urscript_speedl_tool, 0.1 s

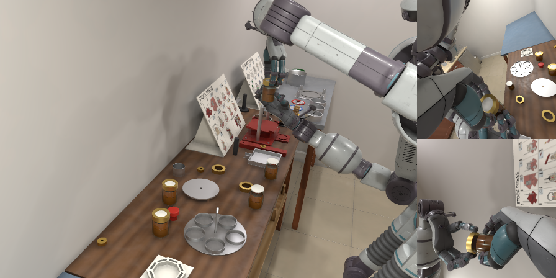R 282 506 1506, -45 -71 -55, -77 -1 64, 48, tips 20 25 153, 34 92 154, 9 94 154. L 279 448 1500, 1 100 -1, -24 1 97, 49, tips 23 -22 154, 34 -92 155, 9 -90 154. Base. Camera 862, 3 43 90, 100 -7 0

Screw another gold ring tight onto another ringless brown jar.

speedl(in_tool([0.000, 0.000, 0.000, 0.00, 0.00, 0.00]), a=5) # right
rq_move(183) # right
set_thumb([0.000, 0.000, 0.000]) # right
set_index([0.000, 0.000, 0.000]) # right
set_middle([0.000, 0.000, 0.000]) # right
speedl(in_tool([0.000, 0.000, 0.000, 0.00, 0.00, 0.00]), a=5) # left
rq_move(182) # left
set_thumb([0.000, 0.000, 0.000]) # left
set_index([0.000, 0.000, 0.000]) # left
set_middle([0.000, 0.000, 0.000]) # left
set_base([0.000, 0.000, 0.00])
